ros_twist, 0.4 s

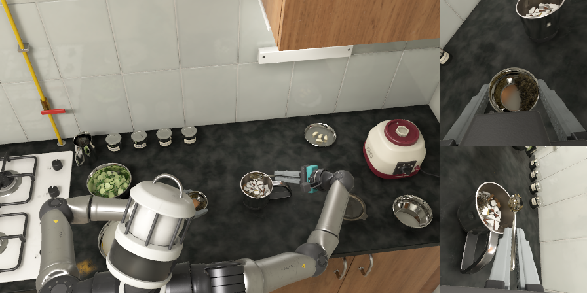R 463 -420 139, 55 68 -48, 67 -2 74, 6. L 418 -142 104, 54 -49 -69, -81 -53 -25, 71. Camera -421 -118 1378, 64 -8 -77, -12 -99 0

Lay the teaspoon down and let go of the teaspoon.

right_twist: {linear: {x: 0.000, y: 0.000, z: 0.000}, angular: {x: -1.06, y: -1.31, z: 0.92}}
right_gripper: {position: 0.000}
left_twist: {linear: {x: -0.110, y: 0.016, z: -0.054}, angular: {x: -0.36, y: 0.38, z: -0.05}}
left_gripper: {position: 0.061}
